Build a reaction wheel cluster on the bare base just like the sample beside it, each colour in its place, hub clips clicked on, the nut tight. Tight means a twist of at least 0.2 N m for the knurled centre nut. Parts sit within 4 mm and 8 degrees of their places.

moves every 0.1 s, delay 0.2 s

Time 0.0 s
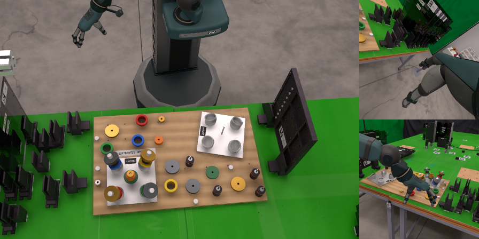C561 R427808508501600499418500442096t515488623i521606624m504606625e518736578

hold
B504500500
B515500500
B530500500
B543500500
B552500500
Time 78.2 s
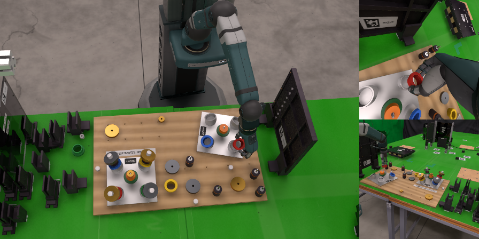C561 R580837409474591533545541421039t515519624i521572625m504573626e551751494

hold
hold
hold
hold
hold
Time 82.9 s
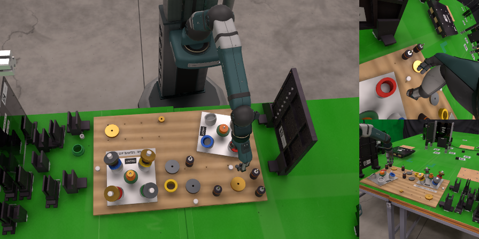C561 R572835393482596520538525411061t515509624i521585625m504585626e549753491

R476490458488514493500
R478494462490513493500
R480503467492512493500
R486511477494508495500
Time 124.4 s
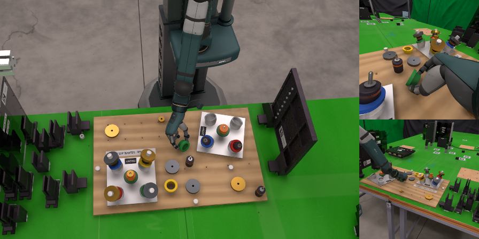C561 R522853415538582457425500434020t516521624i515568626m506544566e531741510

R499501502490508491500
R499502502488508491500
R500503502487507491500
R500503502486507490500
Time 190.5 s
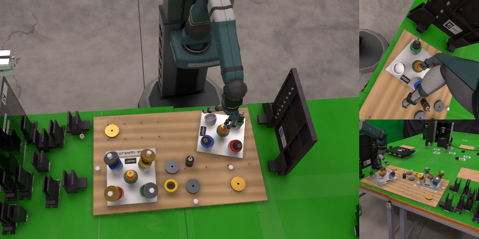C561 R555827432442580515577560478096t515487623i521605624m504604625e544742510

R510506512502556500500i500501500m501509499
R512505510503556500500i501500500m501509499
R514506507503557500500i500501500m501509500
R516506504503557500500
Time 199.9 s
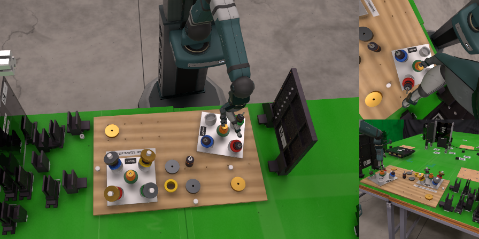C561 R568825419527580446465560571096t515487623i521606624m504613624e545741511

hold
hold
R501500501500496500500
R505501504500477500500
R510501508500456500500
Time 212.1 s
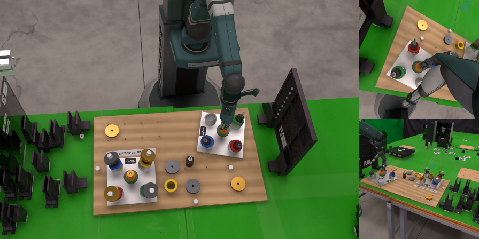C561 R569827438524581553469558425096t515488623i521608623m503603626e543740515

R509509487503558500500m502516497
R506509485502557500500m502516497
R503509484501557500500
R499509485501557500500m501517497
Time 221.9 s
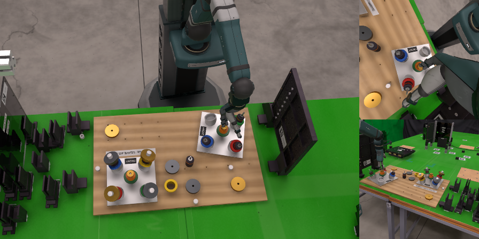C561 R568827419527580446464560571096t515488623i521605625m504607625e545741511

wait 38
R505500505500476500500t500507502i500497501m500496500
R509500510500451500500t500510502i500495501m500495500
R509500513499442500500t500509501m500495500
R506500514499441500500m500495500
R502500514500441500500t500503500m500495500
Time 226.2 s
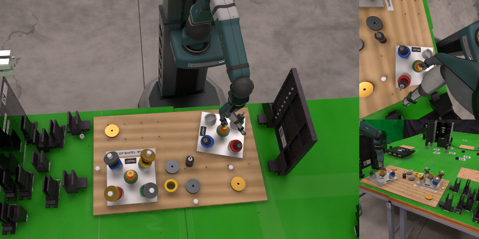C561 R571827422544580459442560555095t515492624i521601626m504604625e545741512

R499500514500441501500t500504500m500495500
R496500513500441500500t500505500i501508498m500495500
R494500512500442500500m500495500
R492501510500441500500t500504500m500495500
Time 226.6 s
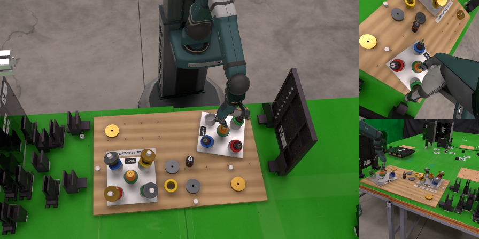C561 R573827430560580508421560489083t515499625i521595627m504598625e544740515

R491502507500441500500t500505500i500503499m500495500
R489502504500441500500m500495500
R489501502500441500500t500504500m500495500
R489502500500441500500t500504500m500495500
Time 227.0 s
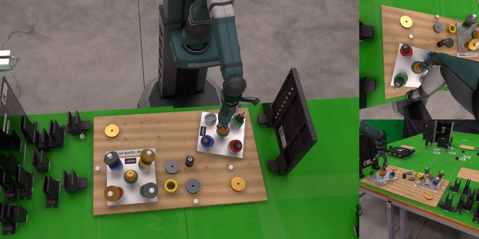C561 R569827436532580551458560432078t515504624i521603625m504592625e543740513

R490502498500441500500t500504500m500495500
R492502496500442500500t500504500m500495500
R493502494500441500500t500504500m500495500
R495501493500441500500m500495500
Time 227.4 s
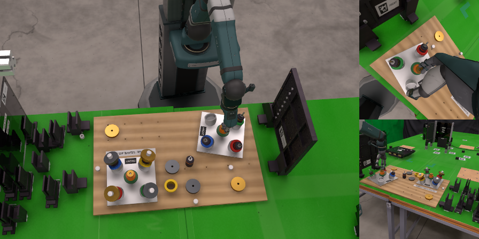C561 R563828436481580557526560424070t515509624i521602625m504586625e544741510

R496501493500441500500t500503500m500495500
R498502493500441500500t500503500m500495500
R500502493500442500500m500495500
R502502494500442500500t500503500m500495500
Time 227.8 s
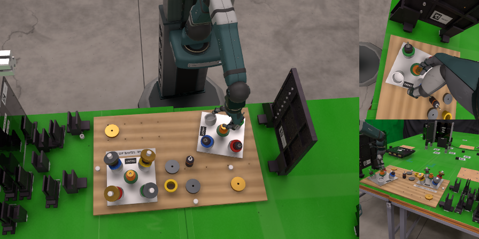C561 R559829432444580520575560472063t515513624i521602625m504580625e545742508

R502501495500441500500t500498500m500495500
R503501496500441500500t500497500m500495500
R504502497500441500500m500495500
R504502498500441500500m500495500
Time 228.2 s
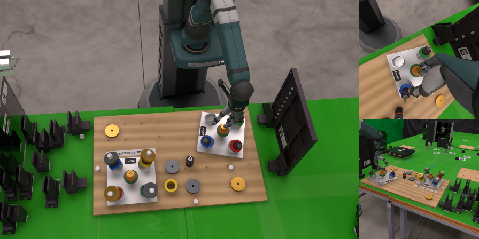C561 R559829428445580475573560532058t515515624i521602625m504574625e546742510

R504502500500445500500m500495500
R502506506500465500500m500495500
R501511512500488500500m500495500
R500508509500498500500m500495500
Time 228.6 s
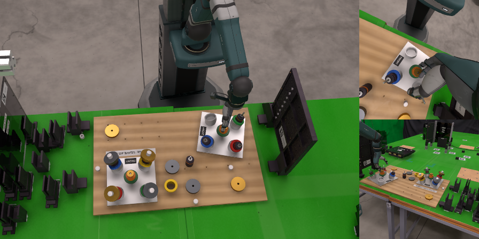C561 R563830426490580440514561578058t515512624i521602625m504568625e545740514

R500503504m500495500
Rm500495500
Rm500495500
Rm500495500
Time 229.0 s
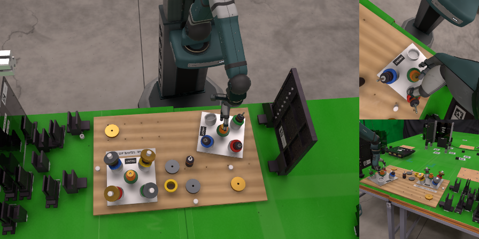C561 R563833429496579439505561579055t515512624i521602625m504562625e544739516

Rm500495500
Rm500495500
Rm500495500
Rt500507500i500497501m500499499
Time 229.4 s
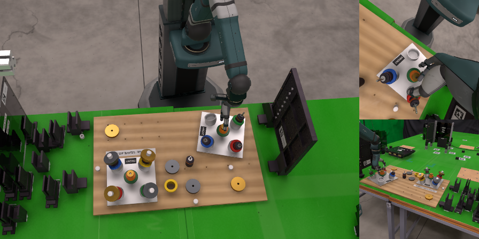C561 R563833429496580440505561579052t515512624i521602625m504556625e544740516

Rt500505500i500498500m500498500
Rt500505500i500497500
R500501500t500505500i500499499
R500508500i500502499
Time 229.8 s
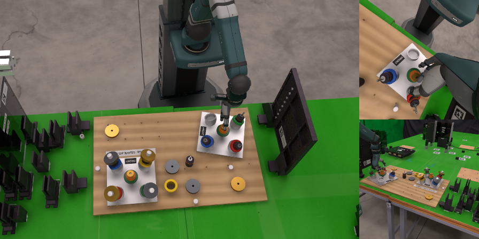C561 R563833429496580440505561579045t515516625i521600626m504552625e544740516

R500517500t500504500i500504498
R500520500t500505500
R500520498t500505500i500509498
R499517495t500505500
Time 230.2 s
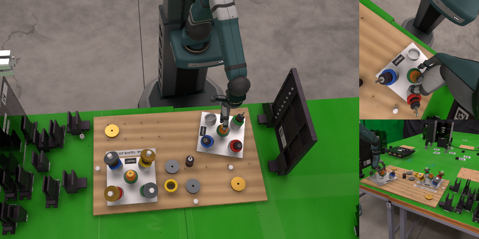C561 R563837429496580440505560579035t515520625i521595627m504547623e545740515

R499513493t500505500
Rt500505500
Rt500505500
R498509491t500503499i500501500m499515510
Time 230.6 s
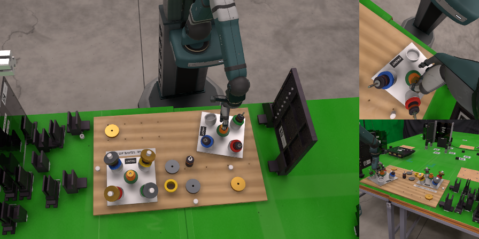C561 R564839431496579439505561579027t515526625i521601626m505535615e545740514

R498504491t500507498i500498501m499513509
R498499492
R499495492t500506499i500496501m499512508
R499492494t500505499m499508505
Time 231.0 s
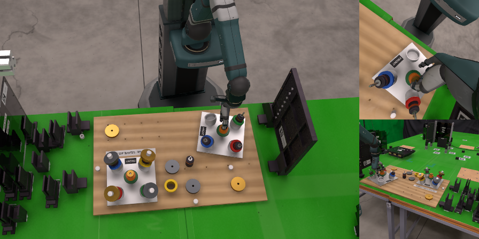C561 R564838431496580440505561579024t516531624i521601626m505538618e545740515

R499488496t500504499i500499500
R499484498t500504499i500499500
R500482500t500504499m500499500
R500484500t499497502i501507498m500503501
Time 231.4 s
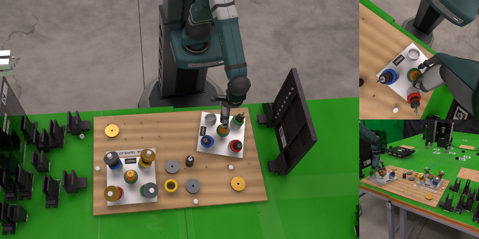C561 R563834429496580440505560579019t516537623i521594627m504547624e545740515

R500490500t499497502i501507497
Rt499498502m500503501
Rt500502501i500505498
Rt500503500i500505498
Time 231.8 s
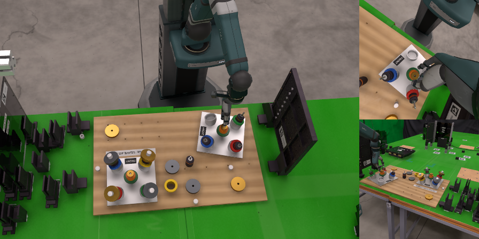C561 R563828429496580439505561579022t515535624i521594627m504550625e544739518

R500500500t500504500i500505498
Rt500504500i500509498
hold
Rt500504500
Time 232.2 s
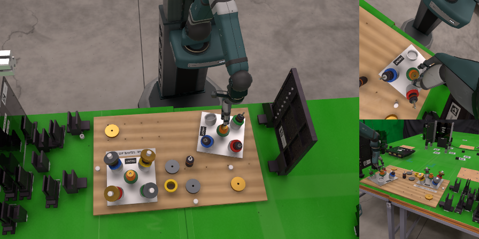C561 R563828429496580440505561579019t515538624i521595627m504550625e544739518

Rt500507497i500498500m500498499
Rt500503500i500500499m500500501
Ri500499499
hold
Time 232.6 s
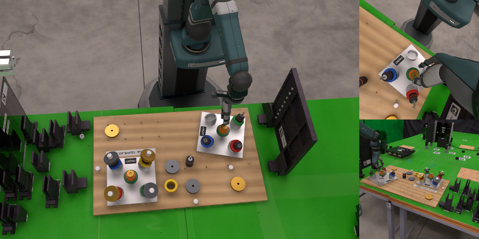C561 R563828429496580440505561579018t515542624i521600626m504550625e544739518

Rm500500499
Rm500500499
hold
Rt500503498i500506499m500498499
Rt501513494i500499500m501495497
Rt502521490i500491502m501492496
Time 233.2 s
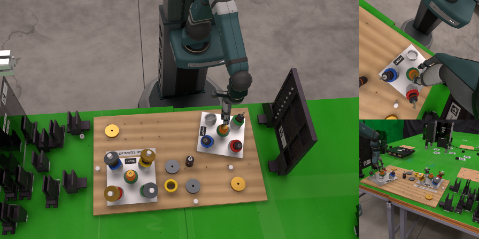C561 R563828429496580440505561579014t516544625i521595627m504551625e544739518

Rt502520490i500488502m501492496
Rt498491504i501503498m500502502
Rm499505503
Rt497483507i500508497
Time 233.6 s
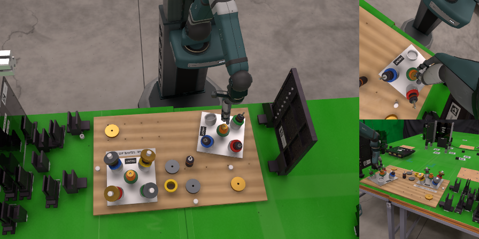C561 R563828429496580440505561579000t518560617i521589628m505545622e544739518

Ri500500499
Ri500496500
Ri500495500
Ri500496500
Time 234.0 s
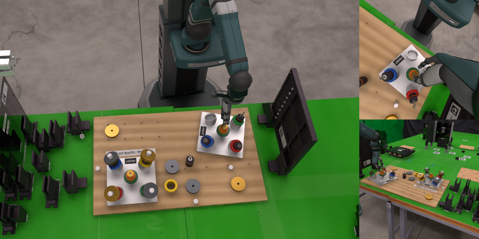C561 R563828429496580440505561579011t516546624i521595625m504549625e544739518

Ri500496500
Ri500495500
hold
Ri500496500
Ri500495500
Rt499497500
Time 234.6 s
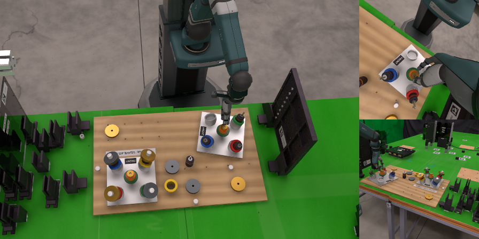C561 R563828429496580440505561579009t516544624i521587625m504550625e544739518

Ri500495500
Ri500495500
Ri500495500
Rt499498501i500495500
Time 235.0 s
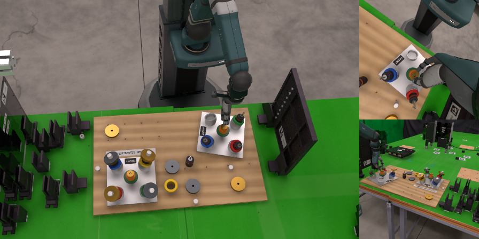C561 R563828429496580440505561579008t516542624i521581625m504550625e544739518

Rt500498501i500495500
Rt500498500i500495500
Ri500495500
Ri500495500
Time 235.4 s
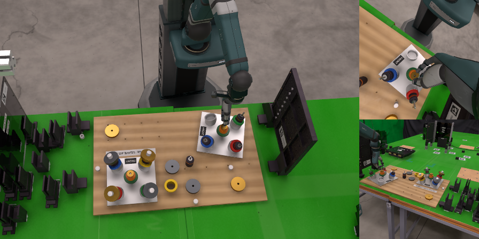C561 R563828429496580440505561579008t515540625i521576626m504550625e544739518

Rt500499500i500494500
Rt500499500i500494500
Rt500499500i500494500
Ri500494500
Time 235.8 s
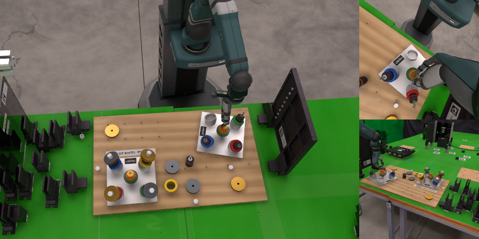C561 R563828429496580440505561579005t515539624i521568626m504550625e544739518

R500502500t500499500i500494500
R500505500i500494500
R500507500i500494500
R500507500t500499500i500494500
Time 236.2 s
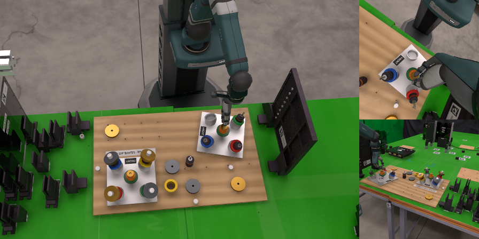C561 R563829429496580440505561579002t515538624i521561626m504550625e544739518

R500506500i500494500
R500505500i500494500
R500505500t500506498i500495498m500498499
R500504500t501516494i499490495m501495497
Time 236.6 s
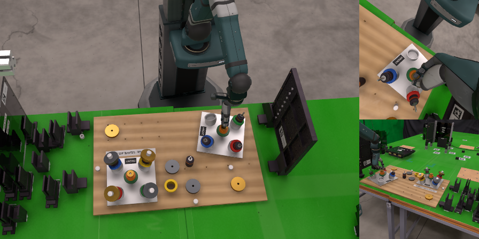C561 R563832429496580440505561579000t515537624i521554626m504550625e544739517

Rt503525490i499486492m501492496
R500501500t502518493i499490495m501495497
Rt501509497i499495498m500498499
Rt500499500i498501500m500501500
